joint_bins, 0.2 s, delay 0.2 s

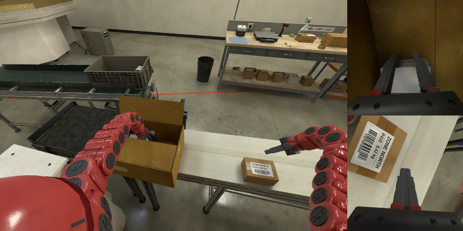R joints 52 26 -14 4 19 -31 40, 673 -376 169, 18 36 -92, 87 37 32, 0. L joints 46 25 -15 -2 8 -22 70, 645 303 25, 7 -25 -97, -100 -1 -7, 36. Torso joints 763. Camera 165 19 844, 69 17 -71, 24 -97 0

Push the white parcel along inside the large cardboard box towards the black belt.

169 114 103 137 79 125 105 0 127 130 129 125 130 131 126 115 127
